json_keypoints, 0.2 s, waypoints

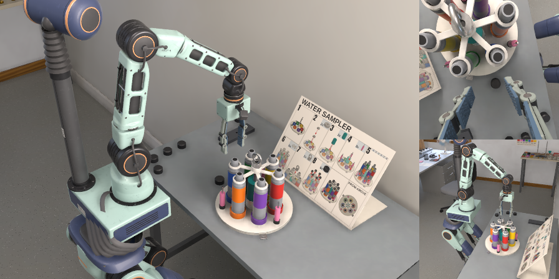R 390 -67 212, 0 -1 -100, -100 6 0, 59. Base. Camera -561 -1100 1264, 51 62 -59, 77 -64 0
{"arm": {"points": [389.7, -65.9, 332.2, 429.2, -69.3, 212.3, 350.6, -64.5, 212.1]}, "base": [0.0, 0.0, 0.000]}

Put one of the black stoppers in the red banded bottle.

{"arm": {"points": [386.6, -38.1, 292.2, 427.0, -41.0, 172.4, 347.4, -36.5, 171.9]}, "base": [0.2, 0.4, 0.001]}
